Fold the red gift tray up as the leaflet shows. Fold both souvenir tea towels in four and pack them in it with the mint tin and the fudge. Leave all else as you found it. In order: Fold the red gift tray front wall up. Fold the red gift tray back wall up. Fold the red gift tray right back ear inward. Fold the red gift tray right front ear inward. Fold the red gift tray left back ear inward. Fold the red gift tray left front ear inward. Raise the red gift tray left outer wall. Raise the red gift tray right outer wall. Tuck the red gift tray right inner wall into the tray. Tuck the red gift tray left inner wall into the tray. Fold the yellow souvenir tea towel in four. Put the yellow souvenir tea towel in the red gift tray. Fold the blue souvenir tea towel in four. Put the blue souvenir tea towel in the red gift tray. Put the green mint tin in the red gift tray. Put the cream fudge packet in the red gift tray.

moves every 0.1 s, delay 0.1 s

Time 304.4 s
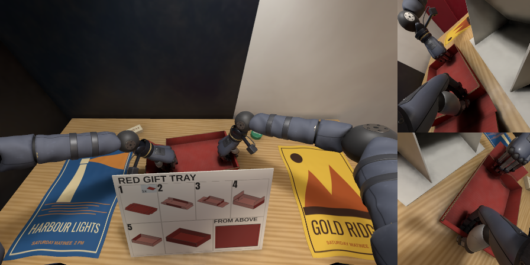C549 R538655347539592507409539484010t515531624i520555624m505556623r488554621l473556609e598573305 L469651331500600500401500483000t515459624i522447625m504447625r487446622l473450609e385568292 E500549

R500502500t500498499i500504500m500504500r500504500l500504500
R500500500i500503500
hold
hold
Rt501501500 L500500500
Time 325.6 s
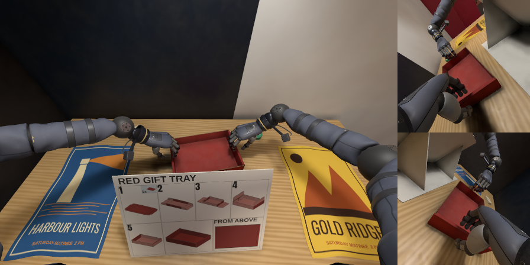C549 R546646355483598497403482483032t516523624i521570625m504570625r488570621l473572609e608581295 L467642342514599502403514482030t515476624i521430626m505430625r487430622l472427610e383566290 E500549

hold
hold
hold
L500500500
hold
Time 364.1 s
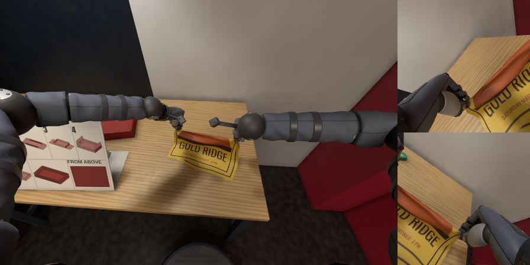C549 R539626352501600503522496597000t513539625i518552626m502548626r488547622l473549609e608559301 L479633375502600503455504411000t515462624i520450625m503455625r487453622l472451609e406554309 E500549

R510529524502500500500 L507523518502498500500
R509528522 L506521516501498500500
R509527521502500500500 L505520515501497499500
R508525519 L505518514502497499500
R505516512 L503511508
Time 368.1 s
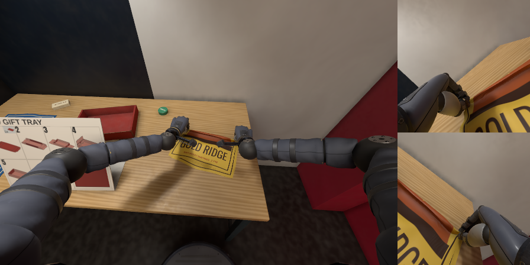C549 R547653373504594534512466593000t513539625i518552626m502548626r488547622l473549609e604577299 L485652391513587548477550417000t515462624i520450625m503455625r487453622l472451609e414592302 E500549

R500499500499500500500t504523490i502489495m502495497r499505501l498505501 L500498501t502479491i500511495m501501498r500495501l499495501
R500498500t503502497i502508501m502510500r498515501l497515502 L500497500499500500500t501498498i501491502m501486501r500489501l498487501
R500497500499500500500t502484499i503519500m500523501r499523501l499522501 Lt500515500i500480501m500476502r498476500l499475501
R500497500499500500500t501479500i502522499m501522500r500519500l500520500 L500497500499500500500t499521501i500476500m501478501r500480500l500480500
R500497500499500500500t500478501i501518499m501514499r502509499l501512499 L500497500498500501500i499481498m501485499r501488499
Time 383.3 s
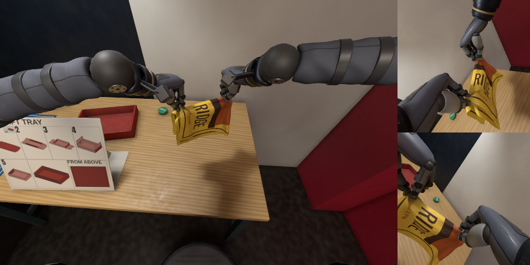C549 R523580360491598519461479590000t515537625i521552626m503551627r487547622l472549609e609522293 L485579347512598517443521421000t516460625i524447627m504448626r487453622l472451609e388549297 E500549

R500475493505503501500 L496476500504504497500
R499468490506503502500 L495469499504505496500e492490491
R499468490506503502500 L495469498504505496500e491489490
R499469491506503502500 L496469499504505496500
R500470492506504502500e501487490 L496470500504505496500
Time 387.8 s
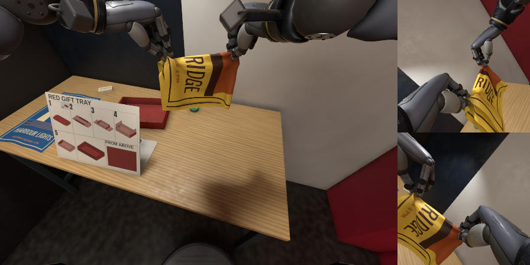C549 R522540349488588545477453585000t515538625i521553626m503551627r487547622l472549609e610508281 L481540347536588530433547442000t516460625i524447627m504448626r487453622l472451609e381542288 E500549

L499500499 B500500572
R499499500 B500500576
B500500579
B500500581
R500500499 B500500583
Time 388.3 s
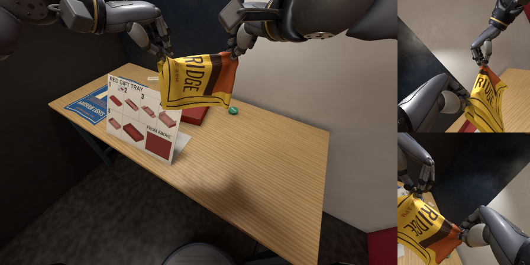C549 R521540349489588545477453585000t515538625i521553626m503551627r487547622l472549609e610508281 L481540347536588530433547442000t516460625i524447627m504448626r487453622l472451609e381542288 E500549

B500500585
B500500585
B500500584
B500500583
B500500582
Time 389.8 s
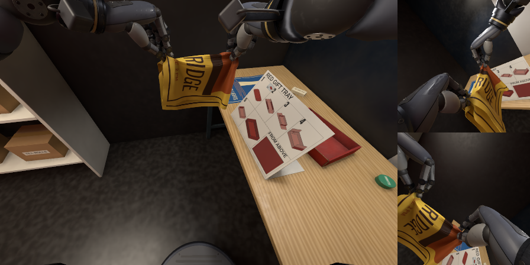C549 R521540349489588545477453585000t516538625i521553626m503551627r487547622l472549609e609508283 L481540347536588530433547442000t516460625i524447627m504448626r487453622l472451609e380542286 E500549

L501500500 B500500529
B500500522
B500500515
R502499500 L501499500 B500500507
B503500502
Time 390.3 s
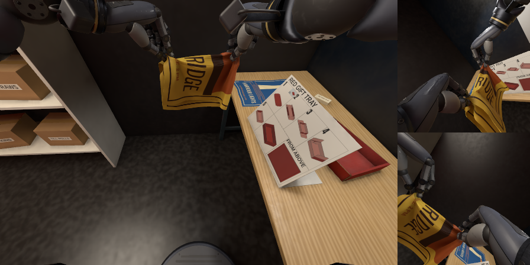C549 R522540349489588545477453585000t516538625i521553626m503551627r487547622l472549609e611508281 L481540348536588530433547442000t516460625i524447627m504448626r487453622l472451609e381542288 E500549

B510500499
B521500499
L500502504500500500500 B531500499
B540500500
B549500500
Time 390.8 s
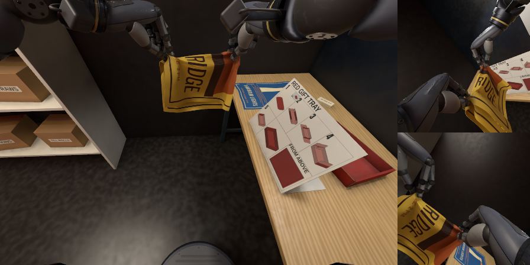C549 R522539349489588546477453585000t516538625i521553626m503551627r487547622l472549609e610508282 L481539348536588531433547443000t516460625i524447627m504448626r487453622l472451609e381542290 E500549

B556500500
B561500499
B564500499
B567500500
B568500500
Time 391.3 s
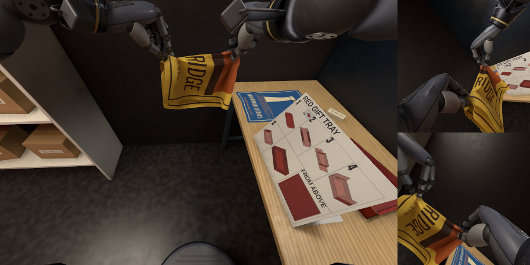C549 R522540349489588546477453585000t516538625i521553626m503551627r487547622l472549609e611508281 L481540348536588531433547443000t516460625i524447627m504448626r487453622l472451609e381542289 E500549

B567500500
B564500500
B560500500
B554500499
B547500499
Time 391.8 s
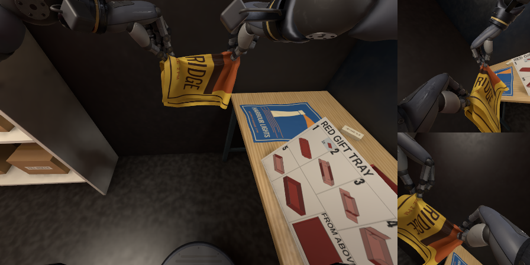C549 R522540349489588545477453586000t516538625i521553626m503551627r487547622l472549609e611508283 L481540348536588530433547442000t516460625i524447627m504448626r487453622l472451609e381542291 E500549

B539500500
B529500500
B519500500
B509500500
B503500497
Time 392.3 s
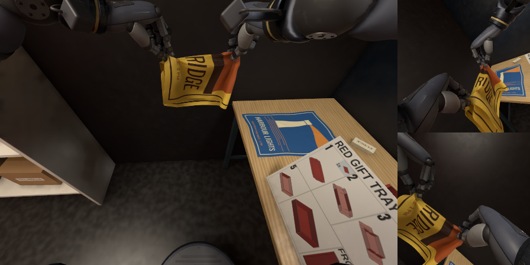C549 R522540349489589545477454586000t516538625i521553626m503551627r487547622l472549609e611508280 L481540348536588530433547442000t516460625i524447627m504448626r487453622l472451609e381542288 E500549

B501500491
B504500483
B507500475
R502502503 B509500467
L501501502 B511500460
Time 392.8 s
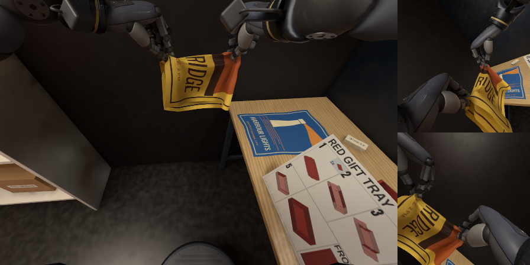C549 R522540349489588546477453585000t516538625i521553626m503551627r487547622l472549609e611508281 L481540348536588531433547443000t516460625i524447627m504448626r487453622l472451609e382542289 E500549

B513499454
R502499499 L501499498 B515499448
B516499442
R502500501500501500500 L501500501 B518499437
B519499432
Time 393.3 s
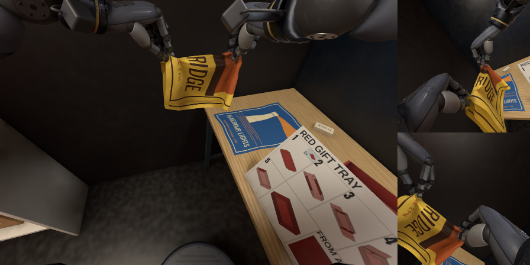C549 R522540349489588546477453585000t516538625i521553626m503551627r487547622l472549609e611508281 L482540348536588530433547443000t516460625i524447627m504448626r487453622l472451609e382542289 E500549

B520499428
B521498424
L501499499 B522498421
R502500499 B523498419
L501500500 B523498418
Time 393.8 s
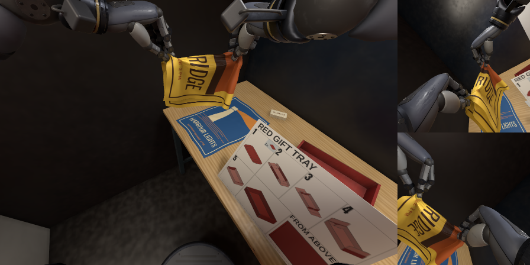C549 R522540349489588546478453586000t516538625i521553626m503551627r487547622l472549609e611508281 L482540348536588530433547443000t516460625i524447627m504448626r487453622l472451609e382542289 E500549

B523498417
B523498417
B524498418
B523498419
B522498421
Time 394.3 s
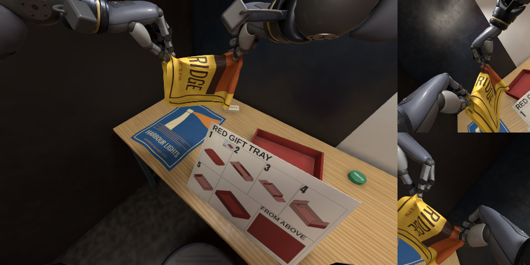C549 R523540349489588546478453586000t515538625i521553626m503551627r487547622l472549609e611508281 L482540348536588530433547443000t516460625i524447627m504448626r487453622l472451609e382542289 E500549

B521498423
B521498427
B520498432
B518498437
B516499441
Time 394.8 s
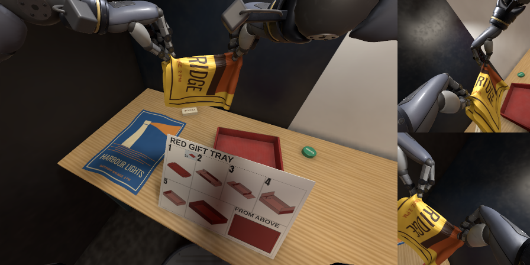C549 R523540349489588546478453586000t515538625i521553626m503551627r487547622l472549609e611508280 L482540348536588530433547443000t516460625i524447627m504448625r487453622l472451609e382542289 E500549

R499499499 B515499447
B513499452
L498499499 B511499458
B509499465
B508499473
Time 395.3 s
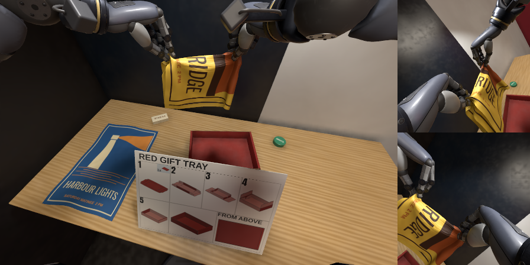C549 R522540349489588546478453586000t515538625i521553626m503551627r487547622l472549609e611508280 L482540348536588530433547443000t516460625i524447627m504448625r487453622l472451609e381542288 E500549

B506499481
R499500500 B503499488
R498500500500499500500 L498500499
hold
hold
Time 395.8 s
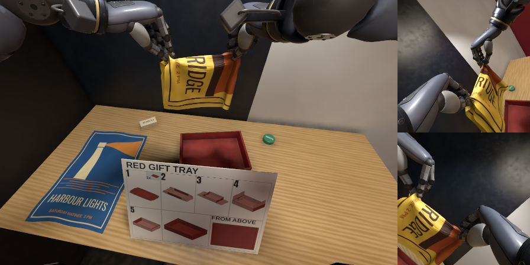C549 R522540349489588545478453585000t515538625i521553626m503551627r487547622l472549609e610508281 L481540348536588530433547442000t516460625i524447627m504448625r487453622l472451609e381542288 E500549

hold
hold
B500500500
hold
hold
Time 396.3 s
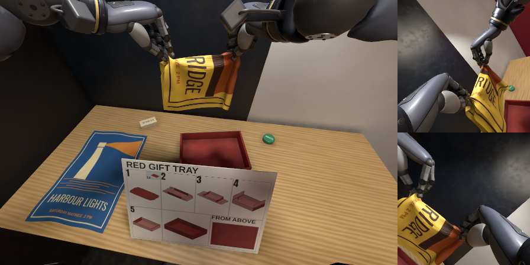C549 R522540349488588545477453585000t515538625i521553626m503551627r487547622l472549609e611508281 L481540348536588530433547443000t516460625i524447627m504448625r487453622l472451609e381542288 E500549

hold
R500500500
hold
hold
hold
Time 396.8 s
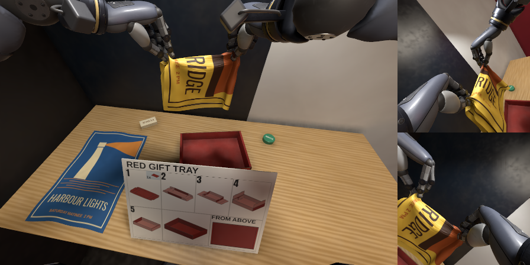C549 R522540349488588545477453585000t515538625i521553626m503551627r487547622l472549609e611508281 L481540348536588530433547443000t516460625i524447627m504448625r487453622l472451609e381542288 E500549

hold
hold
hold
hold
hold
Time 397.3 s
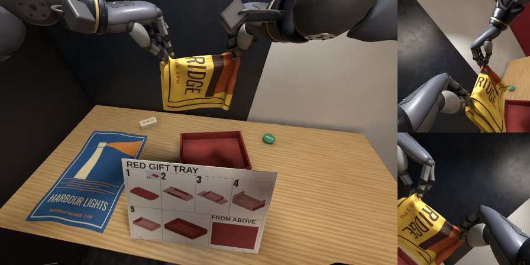C549 R522540349488588545477453585000t515538625i521553626m503551627r487547622l472549609e611508281 L481540348536588530433547443000t516460625i524447627m504448625r487453622l472451609e381542288 E500549

hold
hold
hold
hold
hold
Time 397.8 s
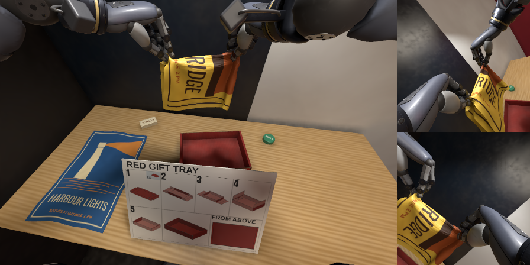C549 R522540349488588545477453585000t515538625i521553626m503551627r487547622l472549609e611508281 L481540348536588530433547443000t516460625i524447627m504448625r487453622l472451609e381542288 E500549

hold
hold
hold
hold
hold
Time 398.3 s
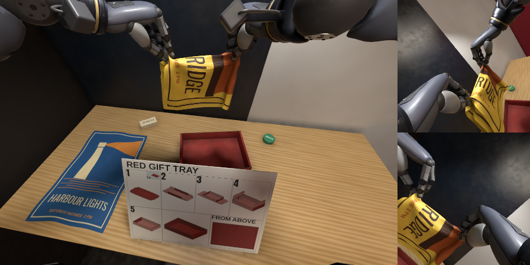C549 R522540349488588545477453585000t515538625i521553626m503551627r487547622l472549609e611508281 L481540348536588530433547443000t516460625i524447627m504448625r487453622l472451609e381542288 E500549

hold
hold
hold
hold
hold
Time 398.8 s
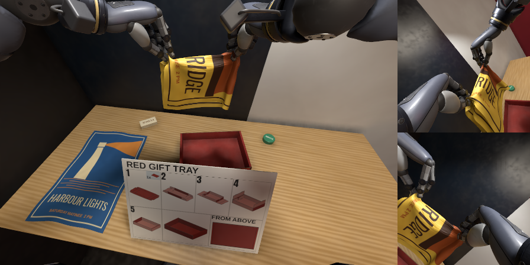C549 R522540349488588545477453585000t515538625i521553626m503551627r487547622l472549609e611508281 L481540348536588530433547443000t516460625i524447627m504448625r487453622l472451609e381542288 E500549

hold
hold
hold
hold
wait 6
R503515498495500499500 L503515498497500503500
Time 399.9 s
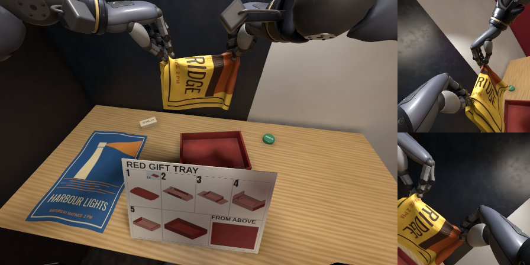C549 R522540349488588545477453585000t515538625i521553626m503551627r487547622l472549609e611508281 L481540348536588530433547443000t516460625i524447627m504448625r487453622l472451609e381542288 E500549

R506531496490499497500 L507531495495501507500
R508538496488499496500 L509538495493501508500
R508537496488499496500e502507504 L508537496493501508500
R507537496488499497500e501506504 L507537495493501508500
R506536495489499497500 L507536494494501509500
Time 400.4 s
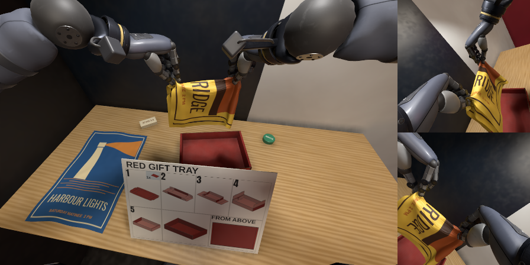C549 R525557347493596528474471592000t515538625i521553626m503551627r487547622l472549609e611512283 L484557345525595520427532439000t516460625i524447627m504448625r487453622l472451609e383544291 E500549

R506536495489499496500 L507536494494501509500
R507537496488498496500 L508537495493501508500e510502510
R507538497488498496500 L508537495493501508500
R507538496488499497500 L507537495494501509500
R507537496488499497500e497510509 L507538495494501509500
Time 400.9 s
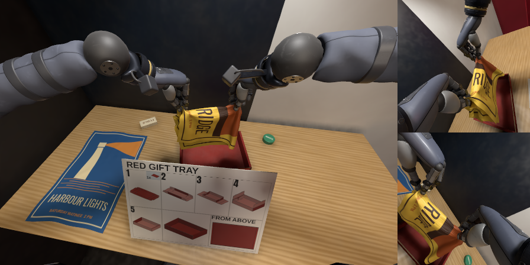C549 R529580343499600505470495595000t515538625i521553626m503551627r487547622l472549609e611519288 L489579341508599507422511438000t516460625i524447627m504449625r487453622l472451609e390547298 E500549

R507537496488499496500e496509509 L507537495493501508500
R507537496489499496500e496511510 L507537495493500508500
R507538496489499496500e496512511 L507538495494500508500
R507538496488499496500e495513512 L507538495494501509500
R507535497489499497500e494513511 L506535495494501508500
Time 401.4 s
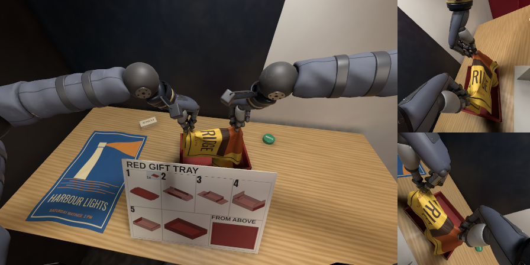C549 R532598340505599485469516594000t515538625i521553626m503551627r487547622l472549609e610523293 L492598338495600496422494438000t516460625i524446627m504449625r487453622l472451609e397551304 E500549

R505522498493499498500 L503522497496501505500
L500508499
hold
hold
hold
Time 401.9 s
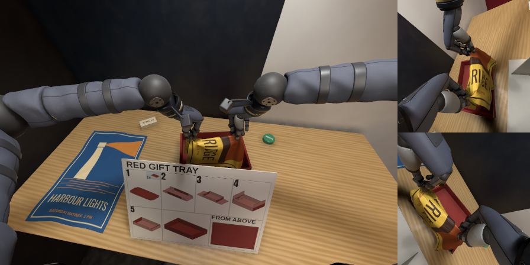C549 R533605339508597477468525592000t516538625i521553626m503551627r487547622l472549609e608527296 L494605337489599491421486440000t516460625i524446627m504449625r487453622l472451609e401554307 E500549

hold
hold
hold
hold
hold
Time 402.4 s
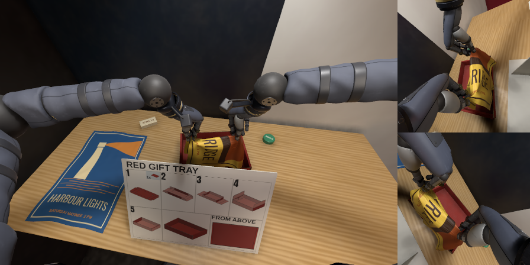C549 R533605339508597477468524592000t515538625i521553626m503551627r487547622l472549609e608527296 L494605337489599491421486440000t516460625i524446627m504449625r487453622l472451609e401554307 E500549

hold
hold
hold
hold
hold
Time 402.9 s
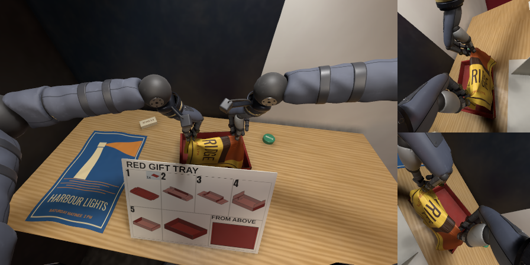C549 R533605339508597477468524592000t515538625i521553626m503551627r487547622l472549609e608527296 L494605337489599491421486440000t516460625i524446627m504449625r487453622l472451609e401554307 E500549

hold
hold
hold
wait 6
R502497502 L499498501
R503486507502501500500 L500486506501500499500
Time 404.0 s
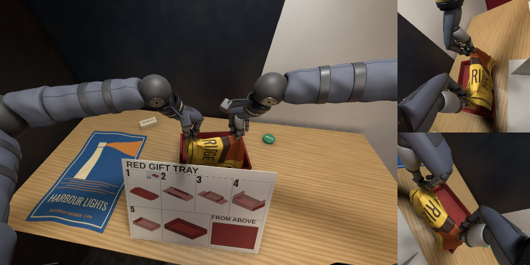C549 R533605339508597477468525592000t516538625i521553626m503551627r487547622l472549609e608527296 L494605337489599491421486440000t516460625i524446627m504449625r487453622l472451609e401554307 E500549

R505473512505501501500 L502473512502500497500
R506465514506501502500 L503466514503500497500
R507464514505501502500 L503465514503500497500
R507465515505501501500e504488490 L503465515503500496500
R506465515505502501500e502487491 L502466516503500496500
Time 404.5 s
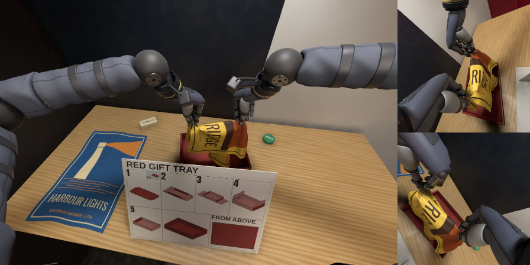C549 R535591346505599484469517594000t515538625i521553626m503551627r487547622l472549609e610524292 L495590344495600495421493439000t516460625i524446627m504449625r487453622l472451609e402549307 E500549

R505465515506502501500e502489492 L502466515503500497500
R505467514505501501500e502492493 L502467513503500497500
R504479509503500501500 L501478508
R503491504 L500492503501500499500
hold
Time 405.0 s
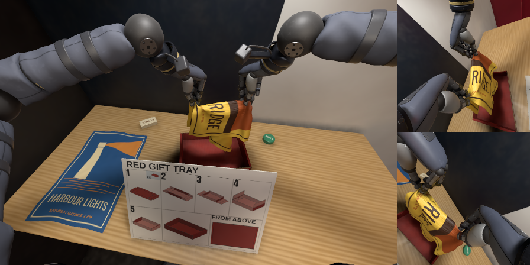C549 R537577352502600491471509595000t515538625i521553626m503551627r487547622l472549609e611519289 L497576350500600499421499439000t516460625i524446627m504449625r487453622l472451609e404544308 E500549

hold
hold
R501498500
hold
hold
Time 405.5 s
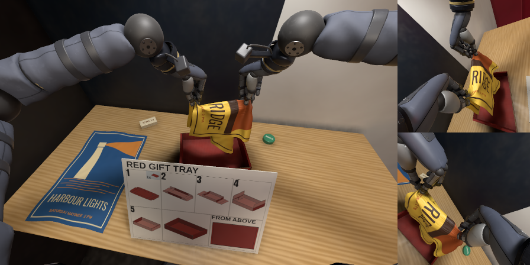C549 R537576352502600491471509595000t515538625i521553626m503551627r487547622l472549609e611519289 L497576350500600500421500439000t516460625i524446627m504449625r487453622l472451609e404544308 E500549

L499499501
hold
hold
hold
hold
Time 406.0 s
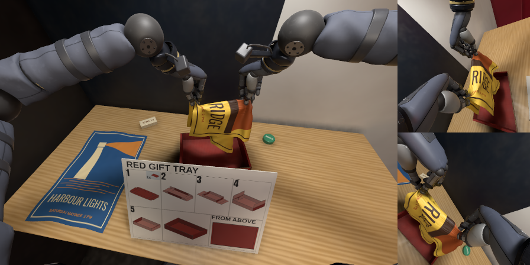C549 R537576352502600491471509595000t515538625i521553626m503551627r487547622l472549609e611519289 L497576350500600500421500439000t516460625i524446627m504449625r487453622l472451609e404544308 E500549

hold
hold
hold
hold
hold
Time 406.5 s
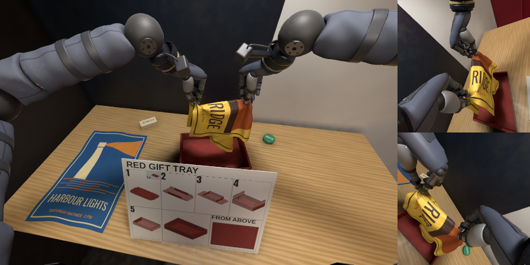C549 R537576352502600491471509595000t515538625i521553626m503551627r487547622l472549609e611519289 L497576350500600500421500439000t516460625i524446627m504449625r487453622l472451609e404544308 E500549

hold
hold
hold
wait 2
B500500496
B500500485
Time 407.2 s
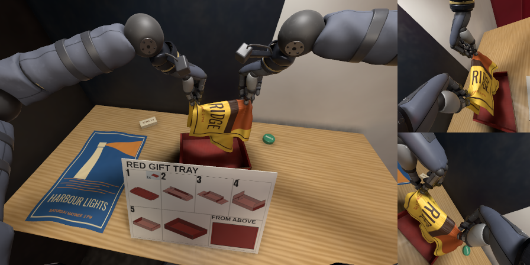C549 R537576352502600491471509595000t515538625i521553626m503551627r487547622l472549609e611519289 L497576350500600500421500439000t516460625i524446627m504449625r487453622l472451609e404544308 E500549

B500500470
R503499500 L501499500 B500500456
R505499500 B500500446
L502499500 B500500437
R502499500501501500500 B500500430
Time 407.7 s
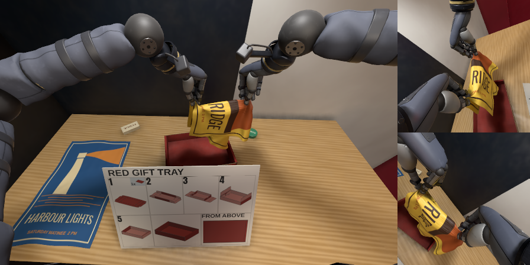C549 R538576352502600491471509595000t515538625i521553626m503551627r487547622l472549609e610519291 L497576350500600500421500439000t516460625i524446627m504449625r487453622l472451609e402544305 E500549

R501499499 B500500426
B500500425
R502499500500500500500 B500500426
B500500430
B500500437
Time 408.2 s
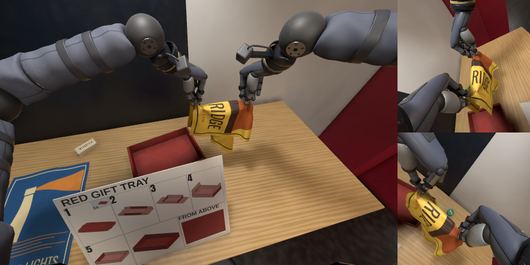C549 R538577352502600491471509595000t515538625i522553626m503551627r487547622l472549609e610519291 L498577350500600500421500439000t516459625i524446627m504449625r487453622l472451609e402544305 E500549

B500500447
B500500458
R499499500 B500500471
R498499501 L497499500 B500500484
L496499500
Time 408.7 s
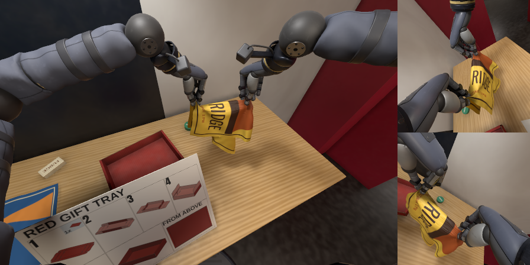C549 R538577352502600491471509595000t515538625i522553626m503551627r487547622l472549609e611519289 L498576350500600500421500439000t516459625i524446627m504449625r487453622l472451609e404544308 E500549

hold
hold
hold
hold
R501500500500500500500 L501500500
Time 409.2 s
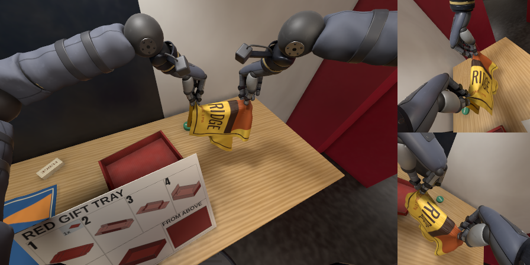C549 R537577352502600491471509595000t515538625i522553626m503551627r487547622l472549609e611519288 L497576350500600500421500439000t516459625i524446627m504449625r487453622l472451609e404544308 E500549

R499500500 L499500500 B500500499
R497499501 L497499500 B500500497
R497499501500499500500 L495499500500499500500 B500500495
R497499501 L495499500 B500500492
R496499501 L495499500500499500500 B500500490
